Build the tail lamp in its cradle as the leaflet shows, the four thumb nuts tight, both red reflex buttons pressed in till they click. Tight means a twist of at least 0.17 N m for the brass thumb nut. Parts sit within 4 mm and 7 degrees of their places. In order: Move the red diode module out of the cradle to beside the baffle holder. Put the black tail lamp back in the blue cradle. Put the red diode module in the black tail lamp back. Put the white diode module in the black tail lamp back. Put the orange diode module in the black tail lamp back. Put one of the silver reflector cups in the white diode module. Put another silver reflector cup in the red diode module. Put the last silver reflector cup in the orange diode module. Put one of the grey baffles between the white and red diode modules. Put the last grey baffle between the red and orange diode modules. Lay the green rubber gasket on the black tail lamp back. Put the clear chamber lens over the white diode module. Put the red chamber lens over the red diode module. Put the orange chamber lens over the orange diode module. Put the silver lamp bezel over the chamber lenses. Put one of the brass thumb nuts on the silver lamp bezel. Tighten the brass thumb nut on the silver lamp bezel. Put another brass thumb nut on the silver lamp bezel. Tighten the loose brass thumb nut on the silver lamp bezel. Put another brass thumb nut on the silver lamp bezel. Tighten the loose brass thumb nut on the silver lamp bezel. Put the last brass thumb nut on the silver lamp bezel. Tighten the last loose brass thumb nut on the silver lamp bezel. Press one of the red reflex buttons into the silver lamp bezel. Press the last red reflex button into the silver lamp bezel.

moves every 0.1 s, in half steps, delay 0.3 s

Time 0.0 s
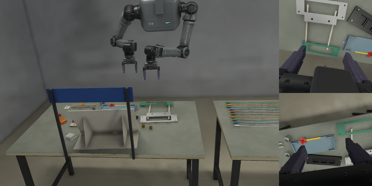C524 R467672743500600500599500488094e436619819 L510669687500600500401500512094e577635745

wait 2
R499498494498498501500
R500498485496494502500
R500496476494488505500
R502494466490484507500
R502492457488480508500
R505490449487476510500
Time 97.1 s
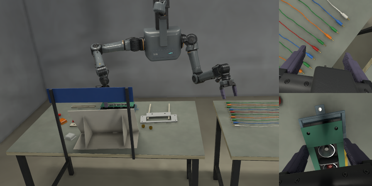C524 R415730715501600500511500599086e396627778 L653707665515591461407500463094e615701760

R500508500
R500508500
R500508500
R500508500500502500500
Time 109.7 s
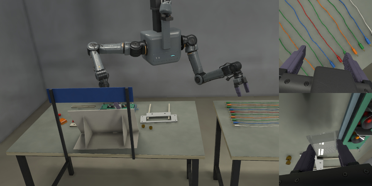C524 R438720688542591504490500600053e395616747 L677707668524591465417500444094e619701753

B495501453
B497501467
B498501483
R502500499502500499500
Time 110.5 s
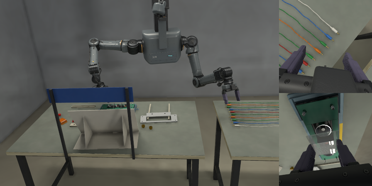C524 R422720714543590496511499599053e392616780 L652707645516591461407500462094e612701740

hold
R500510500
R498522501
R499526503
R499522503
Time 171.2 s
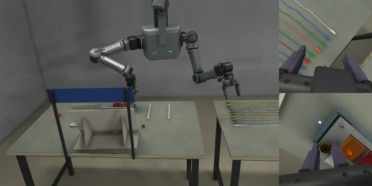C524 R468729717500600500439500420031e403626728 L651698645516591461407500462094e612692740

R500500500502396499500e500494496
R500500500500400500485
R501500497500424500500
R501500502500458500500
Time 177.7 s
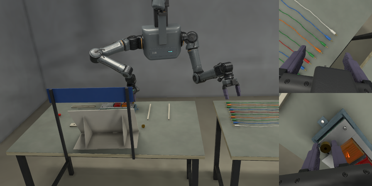C524 R468729716500600500452500412031e403626728 L651698645516591461407500462094e612692740

R500500500500394500500
R500500500500400500482
R500500500500424500500
R500500500502458499500
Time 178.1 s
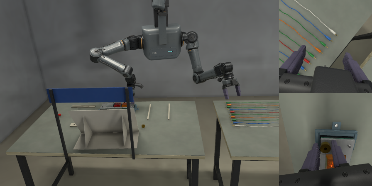C524 R468729716500600500521500402031e403625727 L651698645516591461407500462094e612692740

R500500500502502499500
R500500500500544500500e501496497
R500500500500574500500
R500500500500592500500
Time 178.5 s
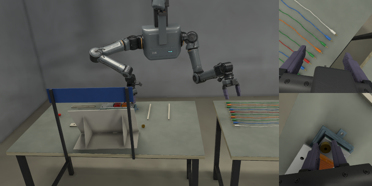C524 R468729716500600501559500419024e403625727 L651698645516591461407500462094e612692740

R500500500500600500500
R500500500501600502500
R500500500501600502500e501502497
R500500500500600500500
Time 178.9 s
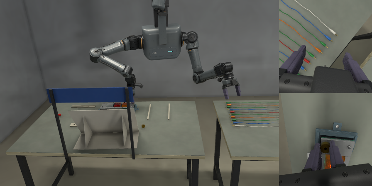C524 R468729716501600500498500400023e403625728 L651698645516591461407500462094e612692740

R500500500500600500500
R500500500500600500500
R500500500500600500500e502500499
R500500500501600502500
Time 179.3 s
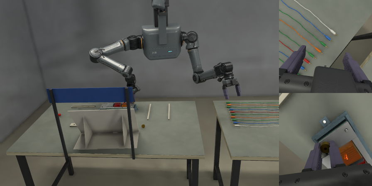C524 R468729716500600500429501430023e402626728 L651698645516591461407500462094e612692740

R500500500501600502500
R500500500500600500500
R500500500500600500500
R500500500500600500500e500500500
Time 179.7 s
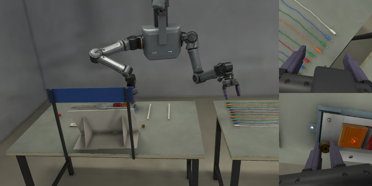C524 R468729716500600500400500500023e402627728 L651698645516591461407500462094e612692740

R500500500500600500500
R500500500500600500500
R500500500500602500500
R498500501500600500500e501500502
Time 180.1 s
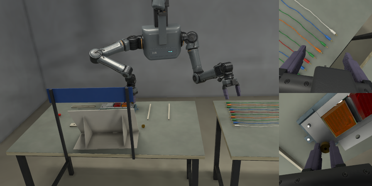C524 R468729716500600500428500569023e402627729 L651698645516591461407500462094e612692740

R498500501500600500500
R500500500502602499500
R500500500502602499500
R500500500501602502500e498500496
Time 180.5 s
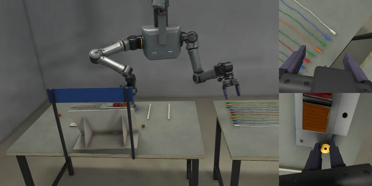C524 R468729716500600500496500600023e402628730 L651698645516591461407500462094e612692740

R500500500501602502500
R500500500500598500500
R500500500500574500500
R499500503502546499500
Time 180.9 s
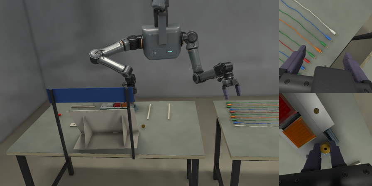C524 R468729716500600500567500574024e402629730 L651698645516591461407500462094e612692740

R500500500500522500500
R500500500500508500500
hold
hold
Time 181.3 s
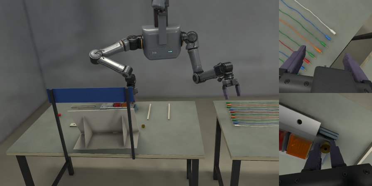C524 R468729717500600500590500543024e402629731 L651698645516591461407500462094e612692740

R500500500500524500500
R500500500500542500500
R500500500500532500500
hold
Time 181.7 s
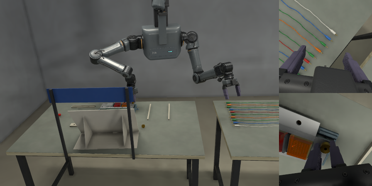C524 R468729716500600500593500536025e402630731 L651698645516591461407500462094e612692740

hold
R500500500500524500500e501496497
R500500500500542500500
R500500500500530500500
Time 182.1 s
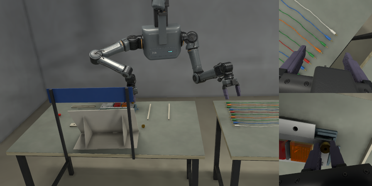C524 R468729717500600500597500523024e402630731 L651698645516591461407500462094e612692740

hold
R500500500500502500500
hold
R500500500500500500514
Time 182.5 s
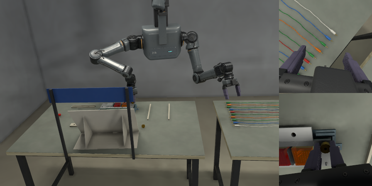C524 R468729716500600500600500502024e402629731 L651698645516591461407500462094e612692740

R500500500500500500508
hold
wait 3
R500498500
R500486500
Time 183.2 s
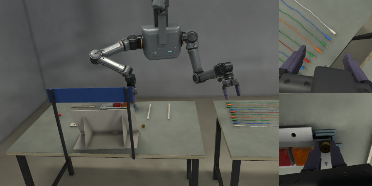C524 R468729716500600500600500502032e402629731 L651698645516591461407500462094e612692740

R496474497500496500519
R475470479500484500500
R450472459500470500500
R426484440500454500500
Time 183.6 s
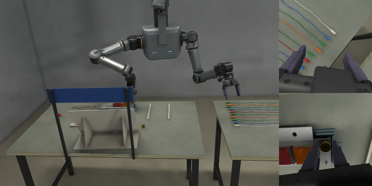C524 R467726716500600500600500503032e401628731 L651698645516591461407500462094e612692740

R411496427500444500500
R406500420500440500500
R406500420500440500500
R404500421500440500500
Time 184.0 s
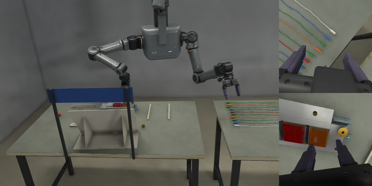C524 R452723704500600500594500535051e396623741 L651698645516591461407500462094e612692740

R404500421498438501500
R406500420498438501500e505490482
R406500420498440501500
R406498420498440501500
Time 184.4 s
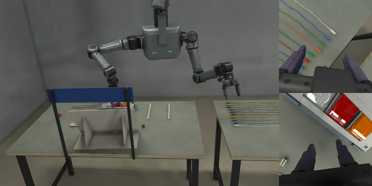C524 R430723686501600501568499573051e396621742 L651698645516591461407500462094e612692740

R405500423500438500500
R405500423498438501500
R407504424499440503500
R420516433499448503500
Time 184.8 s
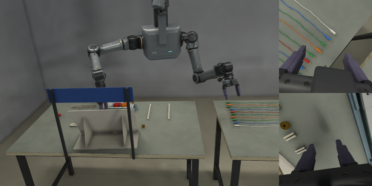C524 R409723669501600501528499596051e399621734 L651698645516591461407500462094e612692740

R437530446498460501500
R464536470499476503500
R489532492
R498522501
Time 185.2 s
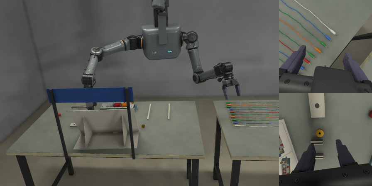C524 R391726654501600500489500599051e408624719 L651698645516591461407500462094e612692740

R501508502500500500500
hold
hold
R502510499500500500486
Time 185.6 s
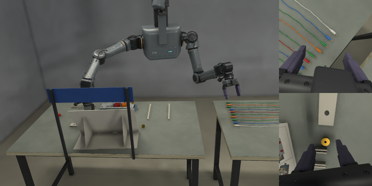C524 R389730654500600500485500599051e411627716 L651698645516591461407500462094e612692740

R502522499
R502532499
R501538502
R500532500
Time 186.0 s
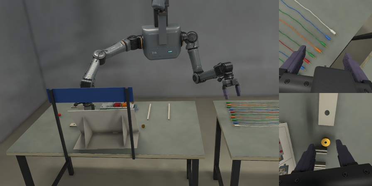C524 R390732653500600500485500599051e412628715 L651698645516591461407500462094e612692740

R500520500
R500510500
R500504500
hold
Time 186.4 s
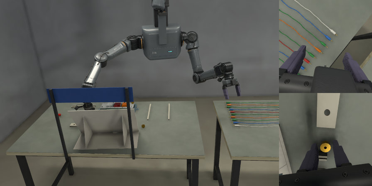C524 R390739653500600500485500599037e414632713 L651698645516591461407500462094e612692740

R500500500500500500478
hold
hold
hold
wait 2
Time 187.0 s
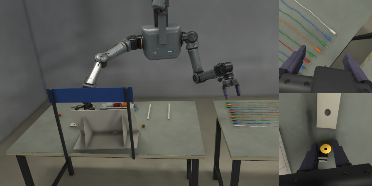C524 R390739653500600500485500599037e415633713 L651698645516591461407500462094e612692740

hold
hold
R500484500e493482503
R500462500
R501430506500494500500
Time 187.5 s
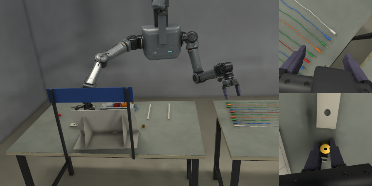C524 R390739653500600500485500599024e415633713 L651698645516591461407500462094e612692740

R504410518500482500500
R508426545500456500500
R516458572502434499500
R522484585502424499500
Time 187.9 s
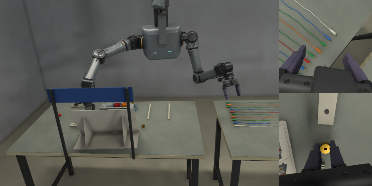C524 R390726655500600500479500598024e407623719 L651698645516591461407500462094e612692740

R521496583502422499500
R520500581502422499500
R520500581499422498500
R520500581499422498500
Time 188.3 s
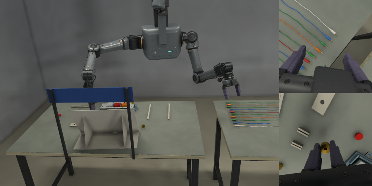C524 R394720672500600500431499572024e397617738 L651698645516591461407500462094e612692740

R520500581502424499500
R520500581502424499500
R519500579500424500500
R518504576500428500500e497506574
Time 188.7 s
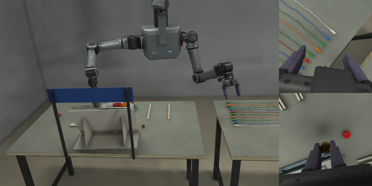C524 R399720690500600500402500520024e392617755 L651698645516591461407500462094e612692740

R516510568502436499500e500510562
R510520540501460497500
R502530514500486500500
R501520502500498500500
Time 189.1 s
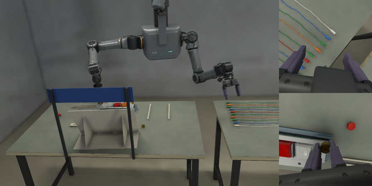C524 R403721707500600500406500466024e391619771 L651698645516591461407500462094e612692740

R500506500
R498500501500500500500
hold
R500500500
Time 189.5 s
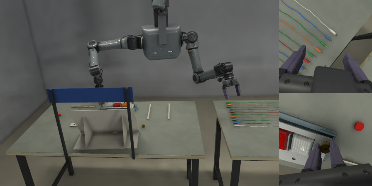C524 R404725709500600500408500460024e391619771 L651698645516591461407500462094e612692740

R500502500
R501506502
R501508502
R501510502
R500510500
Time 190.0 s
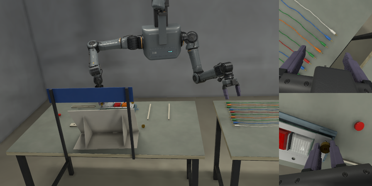C524 R404725709500600500408500460024e391619771 L651698645516591461407500462094e612692740

R500510500
R500508500
R500506500
R500504500
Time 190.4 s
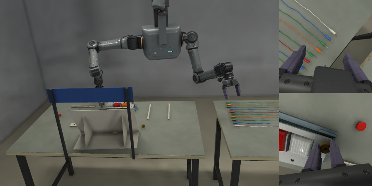C524 R404728709500600500408500460024e391619770 L651698645516591461407500462094e612692740

hold
hold
R500502500500524500500
R500502500500554500500
R500502500500578500500
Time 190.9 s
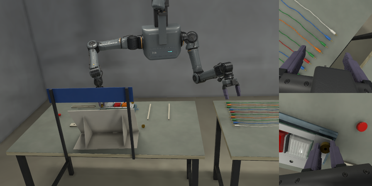C524 R404729709500600500408500460024e391619769 L651698645516591461407500462094e612692740

R500502500500594500500
R500502500500602500500
R500502500500604500500
R500502500500602500500e503506501
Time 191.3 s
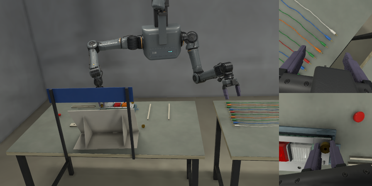C524 R404729709500600500400500504024e391618769 L651698645516591461407500462094e612692740

R500502500500604500500
R500502500500604500500
R500502500500602500500
R500502500501602502500
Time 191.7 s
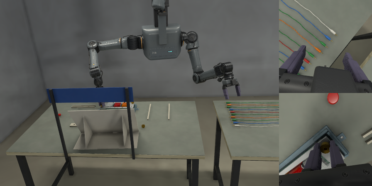C524 R404729709500600500432500574024e391619770 L651698645516591461407500462094e612692740

R500502500501604502500
R500502500500604500500
R500502500500602500500
R500502500500602500500
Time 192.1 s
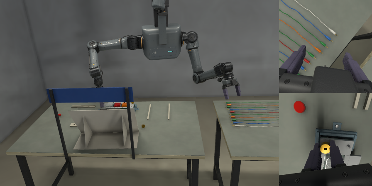C524 R404729709500600500505500600024e391619769 L651698645516591461407500462094e612692740

R500502500500604500500
R500502500500602500500e502506504
R501502502500602500500
R501502502500602500500
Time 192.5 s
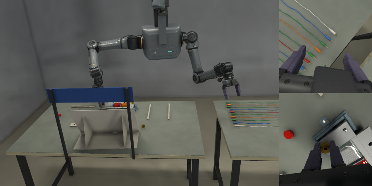C524 R404729709500600500574500567024e391618769 L651698645516591461407500462094e612692740

R501502502500602500500
R501502502500602500500
R501502502500602500500
R501500502500604500500
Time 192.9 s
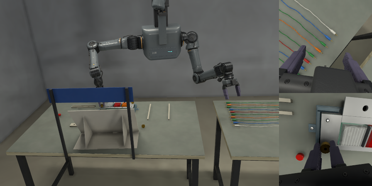C524 R404729709500600500600500495024e391619770 L651698645516591461407500462094e612692740

R501502502500598500515
R501502502500572500508
R501500502500546500500
R501500502500522500500
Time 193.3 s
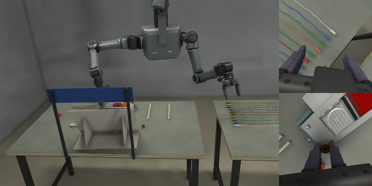C524 R404729709500600500567500426024e391619769 L651698645516591461407500462094e612692740

hold
R499500498500500500500
hold
hold
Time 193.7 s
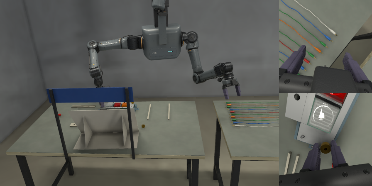C524 R404729710500600500542500409032e391619770 L651698645516591461407500462094e612692740

hold
R500500500500474500500
R500500500500444500500
R500500500500418500500
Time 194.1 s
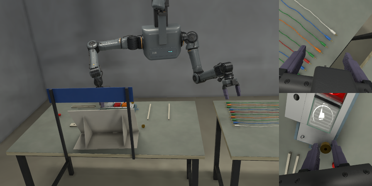C524 R404729709500600500542500409032e391619769 L651698645516591461407500462094e612692740

R501500502500400500500
R502500499500394500500
R500500500500392500500e502502499
R500500500500392500500
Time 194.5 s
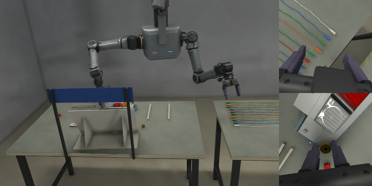C524 R404729709500600500579500439032e391618769 L651698645516591461407500462094e612692740

R500500500500392500500
R500500500500392500500
R500500500500392500500
R500500500500392500500e503504501
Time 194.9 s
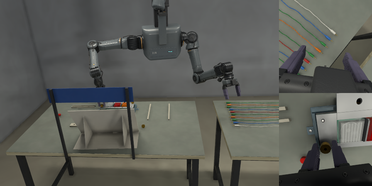C524 R404729709500600500598500517032e391618769 L651698645516591461407500462094e612692740

R500500500500392500500
R500500500500392500500
R500500500500392500500
R500500500500392500500
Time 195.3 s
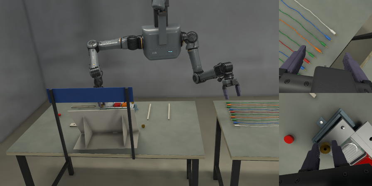C524 R404729709500600500553500585032e391618769 L651698645516591461407500462094e612692740

R500500500500392500500
R500500500500392500500
R500500500500392500500
R500500500500392500500e500504504 Le500498500
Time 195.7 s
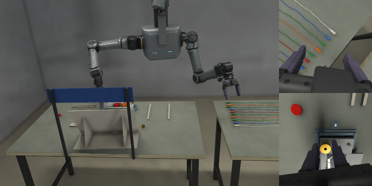C524 R404729709500600500473500596032e391617768 L651698645516591461407500462094e612692740

R500500500500392500500
R499500498499392498500
R499502503500392500500
R500500500500392500500
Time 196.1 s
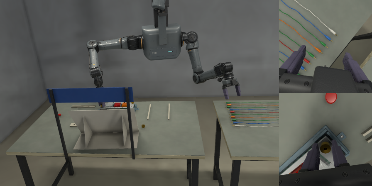C524 R404729709500600500411500545032e391618768 L651698645516591461407500462094e612692740

R500500500500392500500
R500500500500392500500
R500500500500392500500
R500500500499392498500
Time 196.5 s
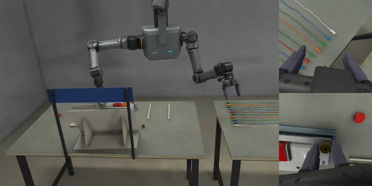C524 R404729709500600501407500464032e391617768 L651698645516591461407500462094e612692740

R500500500502398499484e500504504 Le500498500
R500500500500422500500
R501498497500456500500
R499500503502504499500
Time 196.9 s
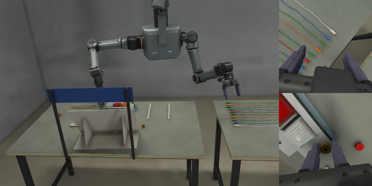C524 R404729709500600500463500407032e391617768 L651698645516591461407500462094e612692740

R500500500500548500500
R500500500500580500500
R500500500500600500500
R500500500500606500500
